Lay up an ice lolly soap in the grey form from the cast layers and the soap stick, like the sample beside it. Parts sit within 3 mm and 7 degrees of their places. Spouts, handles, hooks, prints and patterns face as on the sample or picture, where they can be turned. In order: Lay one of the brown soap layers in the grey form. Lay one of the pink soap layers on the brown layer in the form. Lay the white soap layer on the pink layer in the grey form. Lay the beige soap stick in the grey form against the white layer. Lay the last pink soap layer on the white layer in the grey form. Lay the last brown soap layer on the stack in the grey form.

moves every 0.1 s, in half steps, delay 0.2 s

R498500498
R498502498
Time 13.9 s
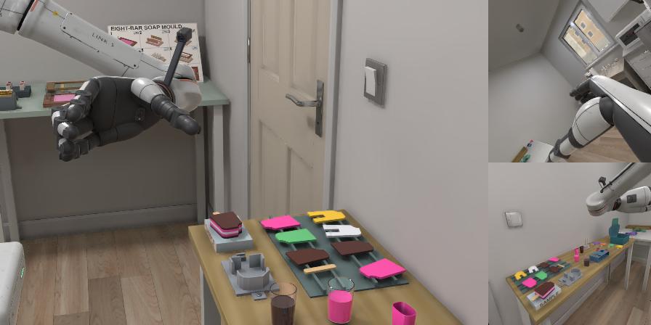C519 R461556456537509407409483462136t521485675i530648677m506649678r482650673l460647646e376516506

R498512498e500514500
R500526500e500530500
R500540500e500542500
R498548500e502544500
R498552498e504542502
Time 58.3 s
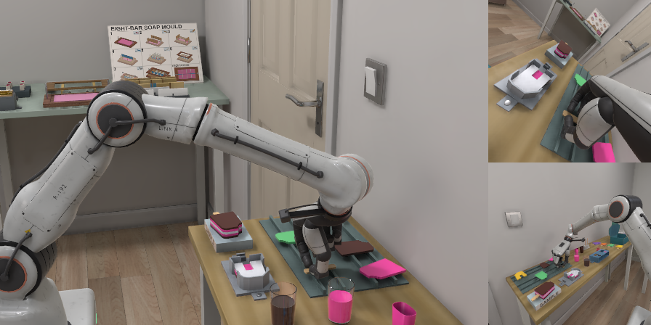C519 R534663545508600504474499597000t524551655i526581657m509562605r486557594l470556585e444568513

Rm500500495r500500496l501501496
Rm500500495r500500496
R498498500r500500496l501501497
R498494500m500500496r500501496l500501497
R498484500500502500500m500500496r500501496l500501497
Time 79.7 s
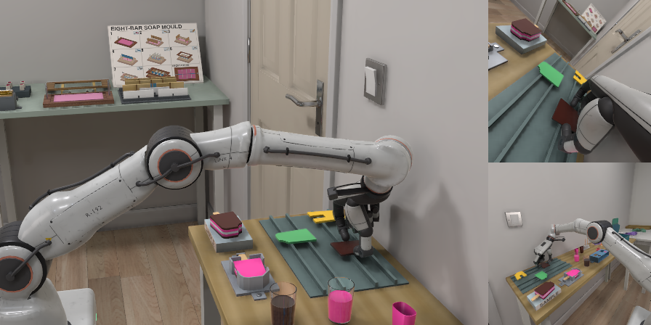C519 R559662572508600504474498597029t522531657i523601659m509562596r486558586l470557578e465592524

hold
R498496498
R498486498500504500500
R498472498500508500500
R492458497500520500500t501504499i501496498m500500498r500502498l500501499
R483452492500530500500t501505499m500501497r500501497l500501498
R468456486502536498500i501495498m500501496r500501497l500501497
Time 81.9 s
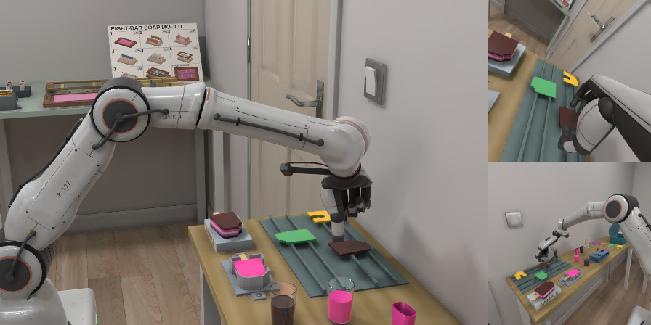C519 R549651567509600502512497599031t522530659i522603661m509562606r486557594l470555584e444568520

hold
R506502503500490500500
R513508509500478500500
R522514514500470500500
R524514515500464500500
R524512515500464500500
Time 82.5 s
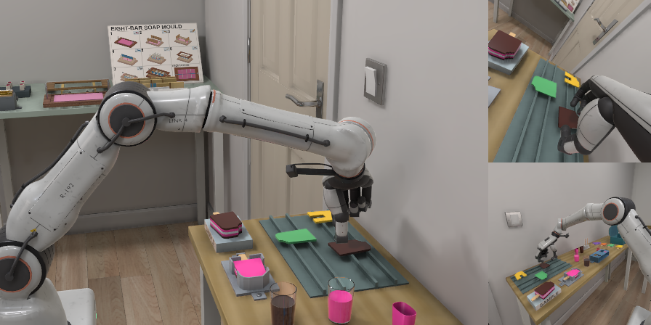C519 R551652568509600502501498600033t522529659i522603661m509562606r486557594l470555584e451574521

R522512514500468500500
R517510510500474500500
R513508507500482500500
R506502503500490500500
hold
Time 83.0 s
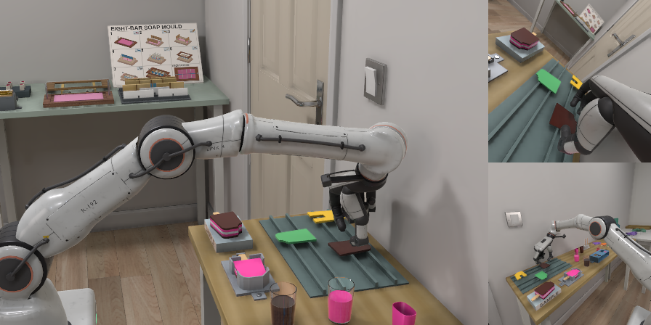C519 R557655572508600504474498596033t522529659i522603661m509562606r486557594l470555584e463588524

R498498500
hold
hold
hold
R498510498
R498520498500502500500
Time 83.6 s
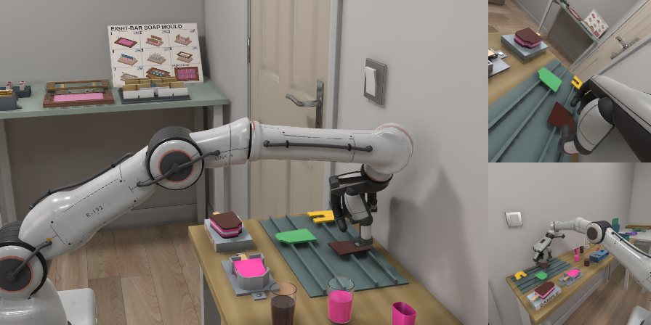C519 R558656572508600505469498595033t522529659i522603661m509562606r486557594l470555584e466592524

R498522500
R498516500
R498514498
R500510498t501504495i501498495
R500506498t501506495i501496495
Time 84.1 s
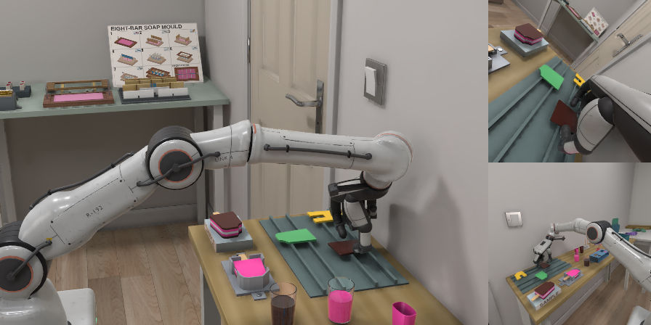C519 R558661572508600505470498595033t522529659i522603661m509562606r486557594l470555584e466592524

Ri501496497
Rt499500502i500499501m500500499
Rt499501502i500496500m500500497r500500498l500501498
Rt500503501i501495499m500499495r500500496l501500496
Ri501496499m500500495r500500496l501501496
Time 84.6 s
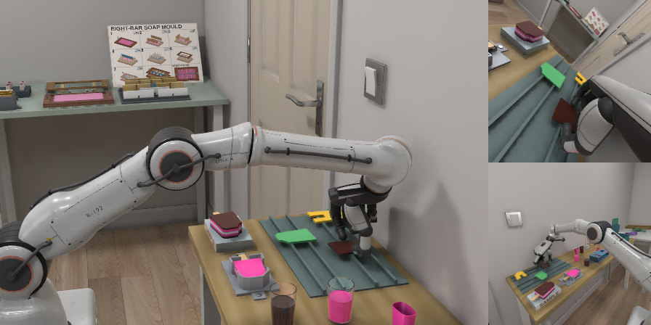C519 R558662572508600505470498595029t523532656i523602658m509562605r486557594l470555584e466592524

Ri501496498m500500495r500500496l501501496
Rm500500496r500500496l500501497
Rt500503499m500500496r500501496l500501497
hold
R498498498
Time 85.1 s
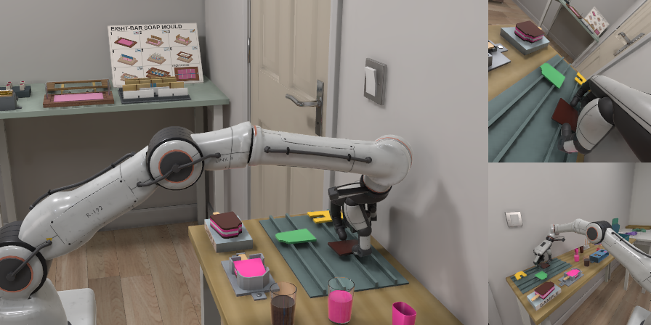C519 R558662572508600504470498595029t523532657i523602657m509562598r486557588l470557579e466592524

R498496498i500496499r499501499
R498494498
R498492500t501504499i501495499m500501499r499501498l500500499
R498490500t501505498i501495498m500501497r500501497l500501498
R498480498500504500500
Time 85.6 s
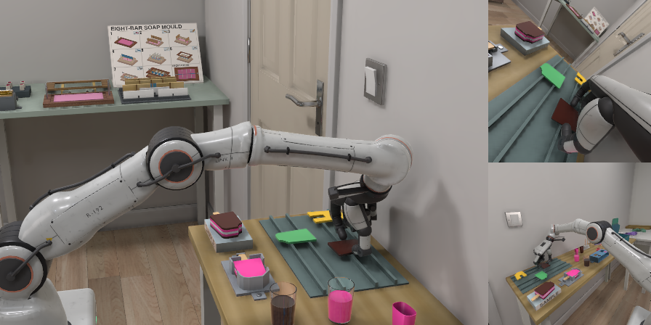C519 R558662572508600505470498595029t523532657i523601657m509562596r486558585l470557577e466592524

R496470496500510500500t500506498i500494498m500501496r500501497l500501498
R489460495500520500500
R479454490500530500500i501494498m500501497r500501497l500501498
R466460484500536498500
R455474477500538498500r500502498
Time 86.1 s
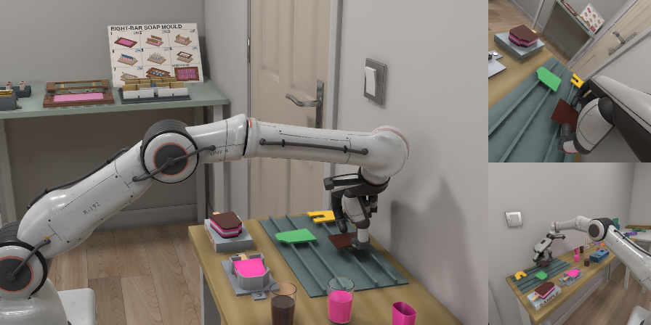C519 R557656572508600504478498598030t523531657i523601657m509564591r486559582l469559574e462587524

R449490474502538500500
R449496474502538500500
R449498474500538500500
R449498474498536500500
R449498474500536500500
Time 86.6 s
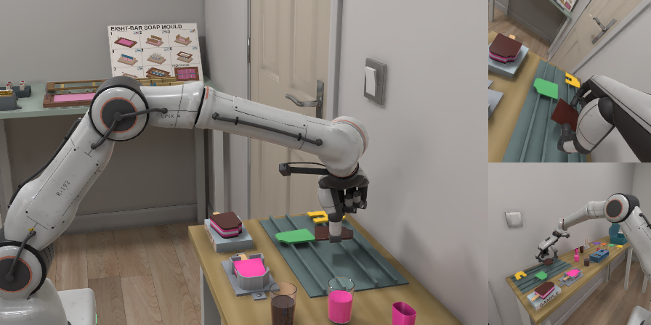C519 R545651565509600501517497598030t523531657i523601657m509564589r486561579l469559573e436563519

R447498474500536500500
R447498474498536500500
R449498474498536500500
R449498474500536500500
R449498474500536500500
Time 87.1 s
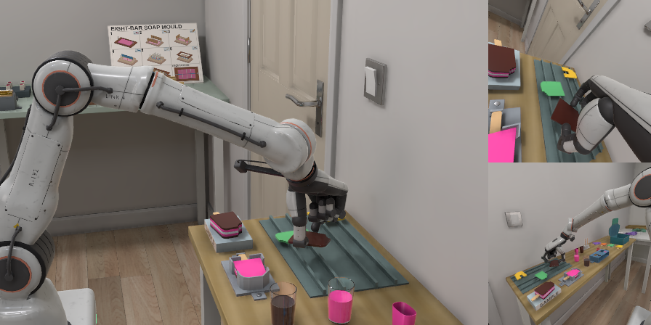C519 R531651558509600498550497586030t523531657i523601657m509564589r486561579l469559573e414553517

R449500474498536502500
R449502474498538502500
R451504474498538500500
R451506476498536500500
R451508476498536502500
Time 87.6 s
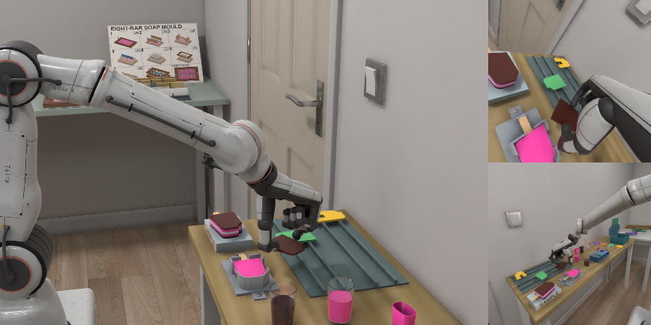C519 R519651552507600497575497566030t523531657i523601657m509564589r486561579l469559573e398550515

R453508473498536502500
R455510475496534502500
R459510479496530500500
R468508484496524500500
R476504487498518502500
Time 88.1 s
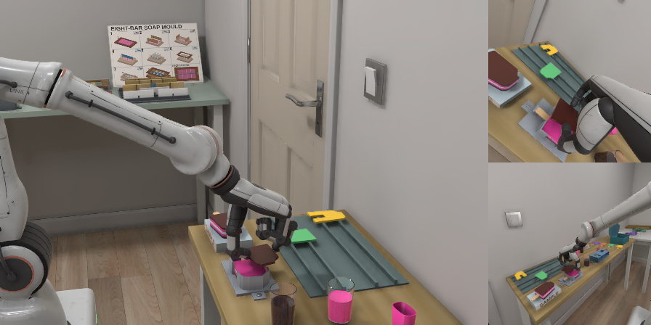C519 R505654544505600495594497534030t523531657i523601657m509564589r486561579l469559573e378551512

R489502491498510502500
hold
hold
hold
hold
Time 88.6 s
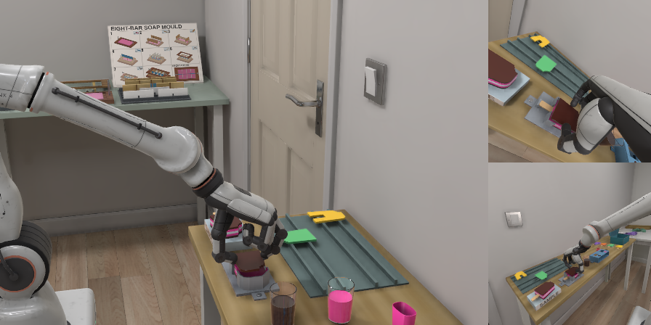C519 R501655542504600494597498523030t523531657i523601657m509564589r486561579l469559573e375552511

hold
R502500500
hold
hold
hold
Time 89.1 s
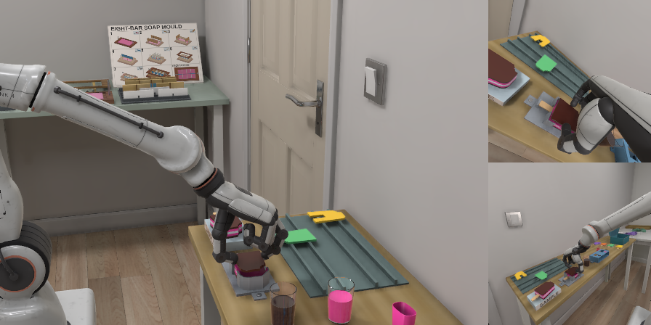C519 R501655542504600493597498523030t523531657i523601657m509564589r486561579l469559573e375552511

R500504498506498501500
R502510498510496503500
R502510496
R500508498502500500500
R498506500
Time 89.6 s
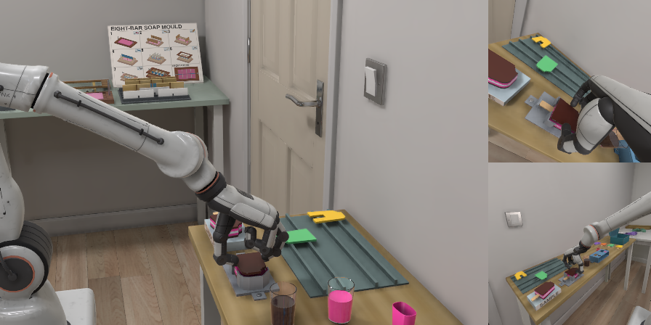C519 R502657542502600497597498525030t523531657i523601657m509564589r486561579l469559573e376551511

R500506500
hold
hold
hold
R498500498t500503499i500497499
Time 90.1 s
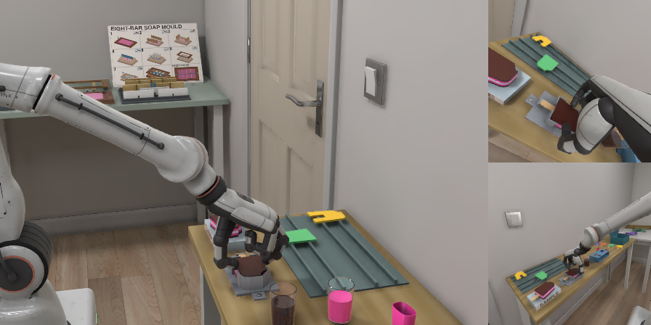C519 R502658542503600498597498525030t523531657i523601657m509564589r486561579l469559573e377551512

Rt500501500i500499500
R500498500t500499501i500501502
R500494500t497499503i499502503
R500492500t499499502i499502503m500500501r500500501l500500501
R500488498t500498503i499502504m500498507r500498506l501497504
R500478498t498494511i499507514m500497510r500498505l500498504
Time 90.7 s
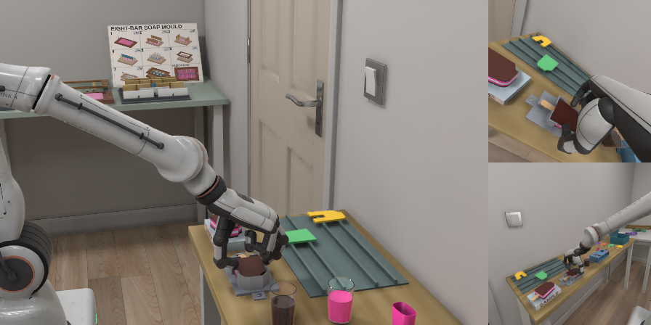C519 R501658542503600498597498525031t522531658i523602659m509564589r486561579l469559573e377551512

R500466498t500491515i500508516m500498511r500497509l501498507
R500444498t502486513i500515512m500500508r499500505
R502422496t502483507i500514504m500500505r499500505l501500504
R501414492t500481503i499518501m500500503r500500503l500500502
R504418483t500487501i500512500m500500502r500500503l500500502
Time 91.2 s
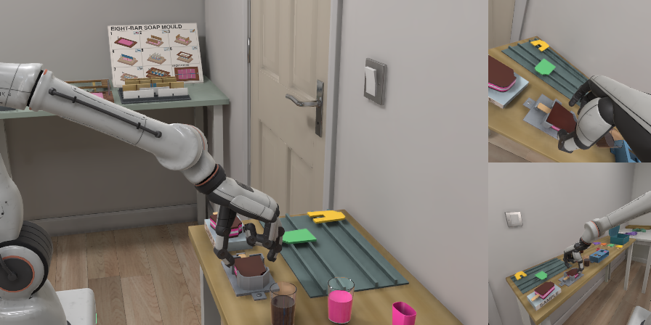C519 R502648542503600498597498524051t522517675i522618678m509562603r486558589l469557581e371552511

R508440467t500492500r500499502l500500502
R513468454t499497500r500499502l501500502
R513488452l501499501
R511496460t499500500l501499501
R505500477
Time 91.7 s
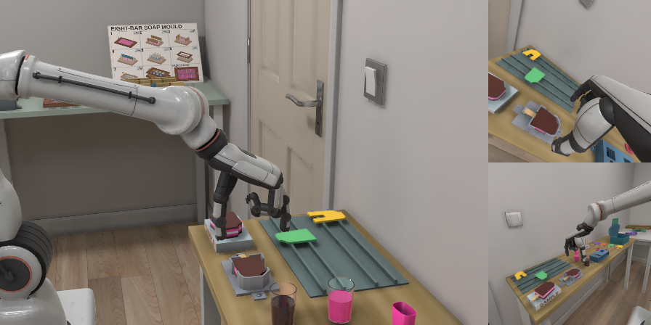C519 R503632535503600498597498525075t522500677i521632678m509562605r486558593l469557583e369553512

R501500492
hold
hold
hold
hold
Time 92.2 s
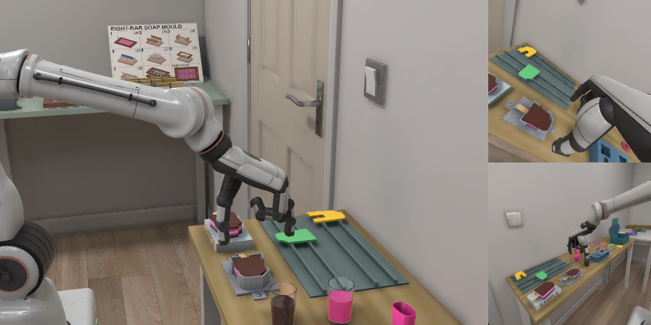C519 R505632530503600498597498525075t521500677i521632678m509562605r486557593l470556584e370553514

hold
hold
hold
hold
hold
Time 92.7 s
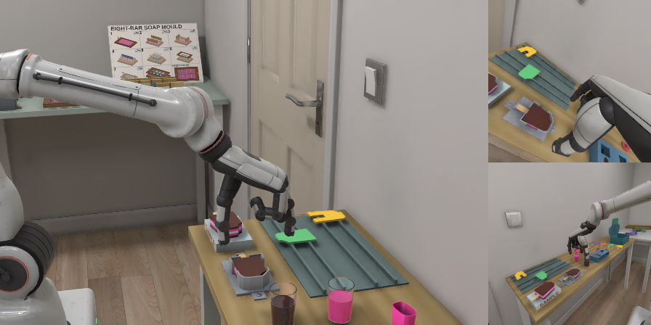C519 R505632530503600498597498525075t521500677i521632678m509562605r486557593l470556584e370553514

hold
hold
hold
hold
hold
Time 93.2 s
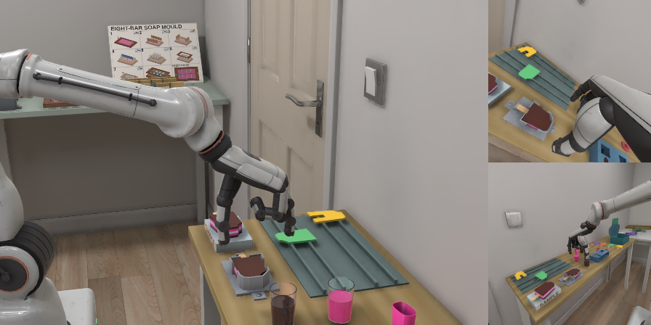C519 R505632530503600498597498525075t521500677i521632678m509562605r486557593l470556584e370553514

done
